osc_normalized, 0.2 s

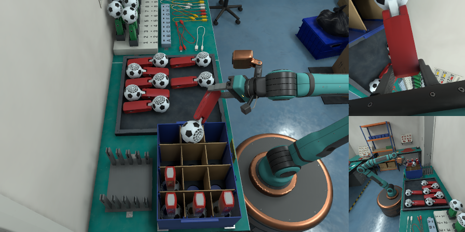R 474 -29 311, 79 -29 -53, 58 12 80, 48. Base. Camera 596 547 1014, 2 -55 -83, -100 -4 0

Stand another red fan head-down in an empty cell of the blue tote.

[0.062, 0.258, 0.093, -0.267, 0.008, 0.210, 0.30, 0.000, 0.000, 0.000]
